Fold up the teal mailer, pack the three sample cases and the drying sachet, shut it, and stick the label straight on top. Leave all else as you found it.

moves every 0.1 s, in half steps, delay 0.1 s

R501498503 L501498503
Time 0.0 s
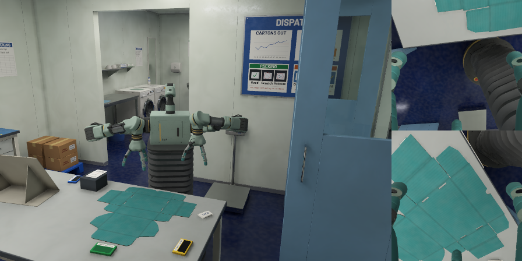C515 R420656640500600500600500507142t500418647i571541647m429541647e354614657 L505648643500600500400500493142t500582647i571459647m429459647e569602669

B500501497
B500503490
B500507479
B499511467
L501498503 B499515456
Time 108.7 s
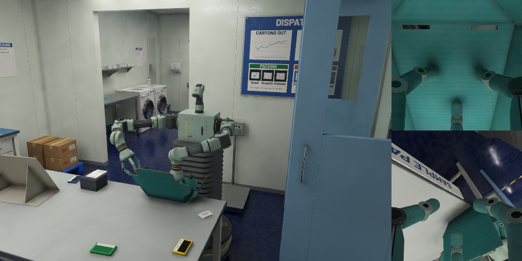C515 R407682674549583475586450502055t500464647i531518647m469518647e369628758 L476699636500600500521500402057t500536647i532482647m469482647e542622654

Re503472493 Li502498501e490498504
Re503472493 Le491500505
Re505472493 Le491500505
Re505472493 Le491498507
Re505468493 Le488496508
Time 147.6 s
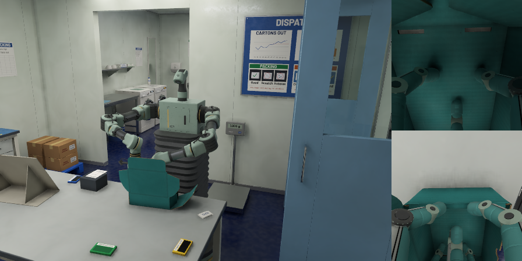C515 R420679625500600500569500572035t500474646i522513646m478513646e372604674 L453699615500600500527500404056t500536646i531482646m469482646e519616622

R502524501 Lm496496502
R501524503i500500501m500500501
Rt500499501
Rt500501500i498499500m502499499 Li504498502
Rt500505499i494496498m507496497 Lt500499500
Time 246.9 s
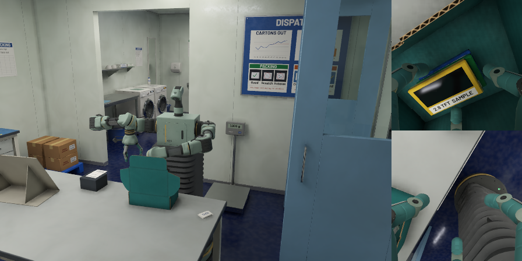C515 R402658674500600500532500595086t500449646i544526646m456526646e343612709 L447693619500600500598500478086t500551647i544474647m456474647e514624640

Lt500501500
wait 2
L503468503t500495500i496503500m504503500
L502436505502500501500t500492499i491506499m509505499
L507396505502498501500t500497500i498502500m503501500
L517376505502496501500t500492499i490506499m510505499
L552384500500486500500t500501500i502499500m499499500
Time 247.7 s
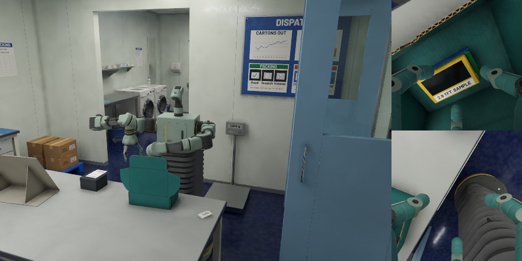C515 R402658674500600500532500595086t500449646i544526646m456526646e343612709 L448682619500600500598500479073t500545646i538478646m462478646e515616640

L588408495500476500500i502499500
L624442488500466500500
L645468484500462500500
L654486483502460501500
L657494482501458498500
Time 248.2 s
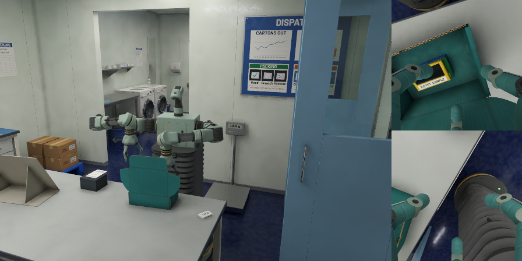C515 R402658674500600500532500595086t500449646i544526646m456526646e343612709 L468670617499600500600501498075t500546646i540477646m461477646e535609642

L656500478501458498500
L653504470501456498500
L645512452500456500500
L633520434500456500500
L617532410500458500500
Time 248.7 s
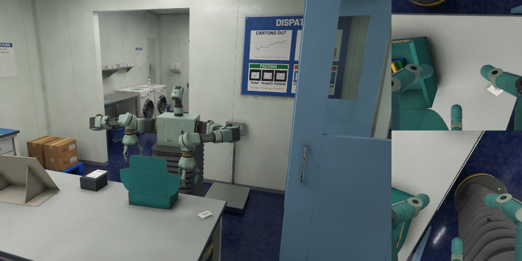C515 R402658674500600500532500595086t500449646i544526646m456526646e343612709 L499672608499600500596500529076t500546646i540477646m461477646e557611647

L602540395501460498500
L588544385501460498500
L578544385501462498500
L565540399498468499500
L551532417498474499500
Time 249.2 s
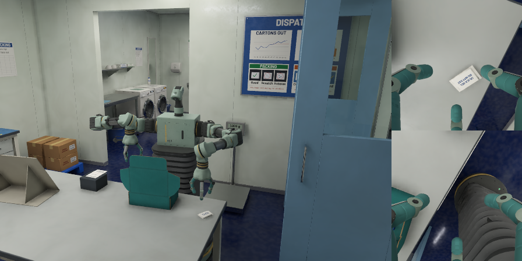C515 R402658674500600500532500595086t500449646i544526646m456526646e343612709 L513679589500600502587499549076t500546646i540477646m461477646e556617645

L535520447
hold
hold
hold
hold
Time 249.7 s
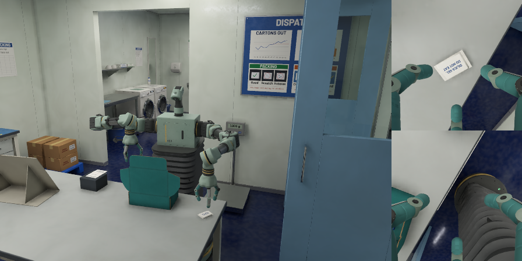C515 R402658674500600500532500595086t500449646i544526646m456526646e343612709 L518682582500600501583500555076t500546646i540477646m461477646e553619644

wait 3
L497496503
hold
L497496503
hold
hold
L501522507498498499500
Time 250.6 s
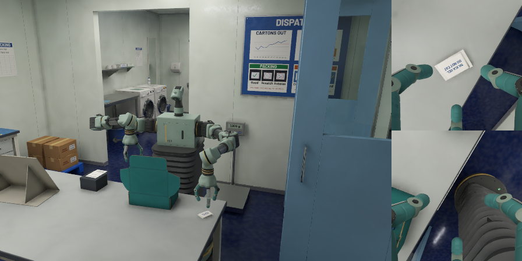C515 R402658674500600500532500595086t500449646i544526646m456526646e343612709 L517682582500600501583500555076t500546646i540477646m461477646e552619644

L504548510498496499500
L506570511498494499500
L504576510
L503574508
L501566507
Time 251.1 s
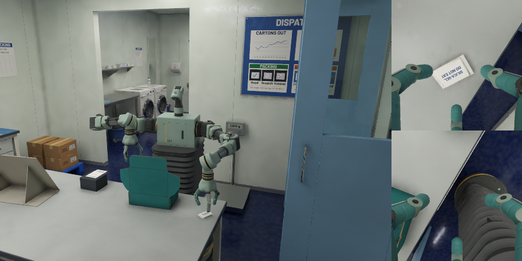C515 R402658674500600500532500595086t500449646i544526646m456526646e343612709 L518692584500600500582500557076t500546646i540477646m461477646e554625644

L500546504
hold
hold
hold
hold
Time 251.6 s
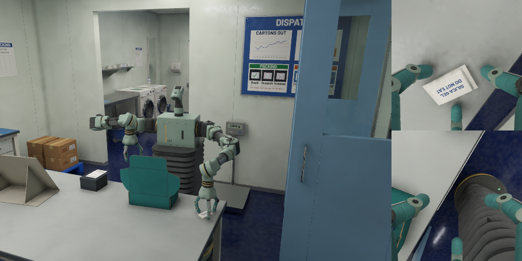C515 R402658674500600500532500595086t500449646i544526646m456526646e343612709 L518700584500600500582500558076t500546646i540477646m461477646e554629644

Lt500496500i496502500m503502500
Lt500488500i490506500m510506500
Li490506500
Lt500489500i490506500m510506500
Lt500490500i490506500m510506500
Lt500498500i497501500m503502500
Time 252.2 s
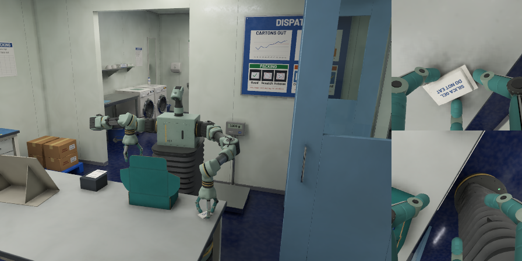C515 R402658674500600500532500595086t500449646i544526646m456526646e343612709 L518700584500600500582500558049t500531646i529484647m471484646e554629644

Lt500496499i493503498m507504498
L501498503t500492496i486507494m513507494
Lt500489496i484508494m515508494
Li485507494
Lt500494498
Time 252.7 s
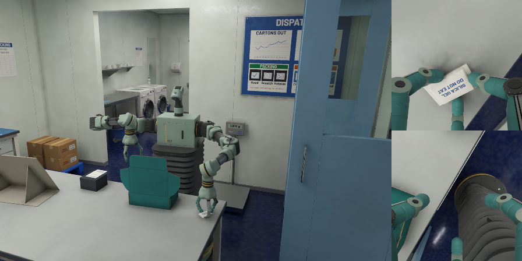C515 R402658674500600500532500595086t500449646i544526646m456526646e343612709 L518699584500600500582500558041t500526644i526487646m474487645e554629644

hold
hold
L501470503i487505495
L498440504
L491408516499504502500
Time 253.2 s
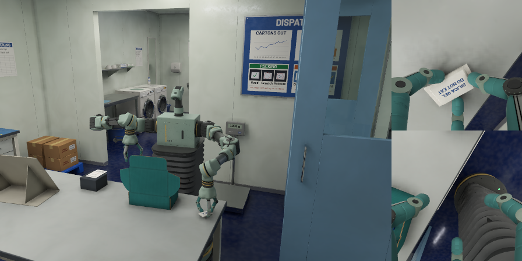C515 R402658674500600500532500595086t500449646i544526646m456526646e343612709 L518697584500600500582500558037t500523643i525488645m474489645e554627644

L479394535499510502500
L463398565500520500500i488504496
L446410590500528500500
L433424609500534500500
L424434616502536501500
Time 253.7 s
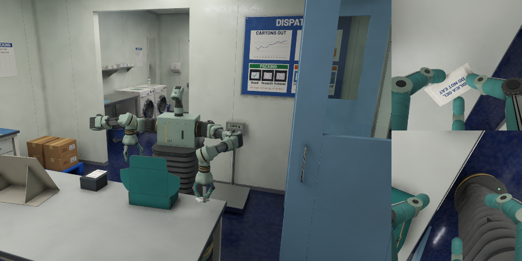C515 R402658674500600500532500595086t500449646i544526646m456526646e343612709 L511679595500600499588501547037t500523643i526489645m474489645e560617647

L410442612502540501500
L399450603503542499500
L381460585501544498500
L367472566501544498500e409474475
L355482546500544500500e384478472
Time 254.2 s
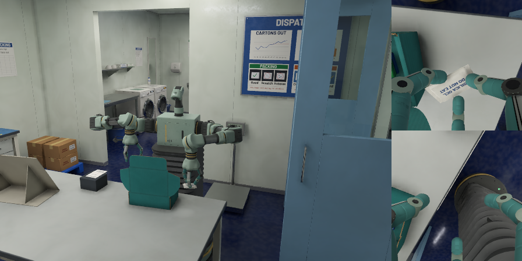C515 R402658674500600500532500595086t500449646i544526646m456526646e343612709 L491671612500600499598500522034t500523643i524490644m476489645e554611645

L350490533502544501500
L349496524502542501500
L348498522502542501500
L349504520499542502500
L355514520499540502500
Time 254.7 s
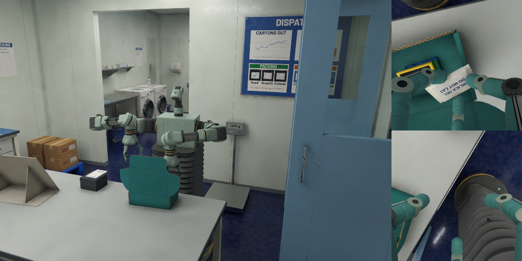C515 R402658674500600500532500595086t500449646i544526646m456526646e343612709 L463670617501600500600499494034t500523643i524490644m476489645e529608641

L381542516499532502500
L415568512499524502500
L452584506
L479584504
L495572502
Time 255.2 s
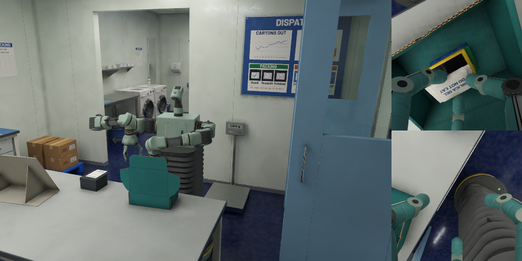C515 R402658674500600500532500595086t500449646i544526646m456526646e343612709 L446681619500600500598500479034t500523643i524490644m476489645e513616641

L499560502
L501540503
hold
hold
hold
